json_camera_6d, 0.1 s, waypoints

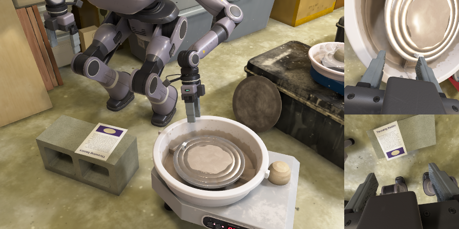R -382 -244 1245, 0 79 61, -88 -29 37, 94. L 79 7 1270, 11 96 25, -33 27 -90, 56. Camera 1216, 0 -79 -61
{"right": {"position": [-0.382, -0.244, 1.245], "rotation": [-0.471, 0.542, -0.696, -0.882, -0.288, 0.373], "gripper": 0.094}, "left": {"position": [0.079, 0.007, 1.270], "rotation": [0.938, -0.015, -0.347, -0.330, 0.274, -0.903], "gripper": 0.056}}

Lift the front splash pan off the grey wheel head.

{"right": {"position": [-0.382, -0.244, 1.245], "rotation": [-0.471, 0.541, -0.697, -0.882, -0.288, 0.373], "gripper": 0.094}, "left": {"position": [0.126, -0.033, 1.321], "rotation": [0.995, 0.016, -0.102, -0.102, 0.015, -0.995], "gripper": 0.056}}
